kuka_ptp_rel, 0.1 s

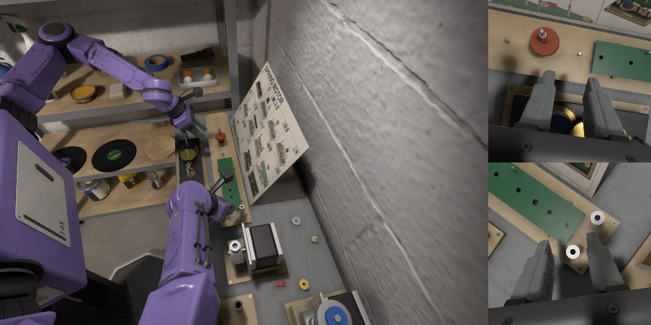R joints 123 41 46 128 52 50 56, 473 -101 95, 44 23 -87, 45 -89 -1, 36. L joints 111 56 63 120 54 66 34, 526 172 130, 46 -15 -88, -31 -95 0, 32. Torso joints 780. Base. Camera 374 -417 721, 29 54 -79, 87 -49 -2

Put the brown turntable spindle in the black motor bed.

L: PTP_REL {A1 -0.58, A2 -1.43, A3 0.18, A4 -3.12, A5 0.80, A6 -0.45, A7 -0.43}
